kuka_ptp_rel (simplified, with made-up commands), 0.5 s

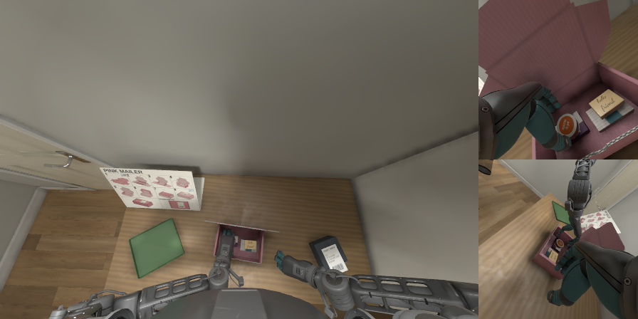R joints 18 79 -111 136 -33 -30 36, 60 -203 174, 12 -10 -99, 19 98 -8, 43, tips 15 18 124, 21 76 126, 4 76 125, -13 77 122. L joints -15 32 -77 107 -48 -66 88, 120 43 76, 1 0 -100, -99 14 -1, 61, tips 15 -9 124, 21 -84 125, 4 -85 125, -12 -84 121. Torso joints 712. Base. Head 0 69. Camera 216 0 951, 36 0 -93, 0 -100 0

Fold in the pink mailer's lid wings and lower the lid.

R: PTP_REL {A1 0.00, A2 0.08, A3 -0.01, A4 0.08, A5 0.01, A6 0.00, A7 -0.04}
R: GRIP(43.5)
L: PTP_REL {A1 6.39, A2 14.62, A3 -3.78, A4 15.65, A5 10.86, A6 7.71, A7 -17.79}
L: GRIP(61.1)
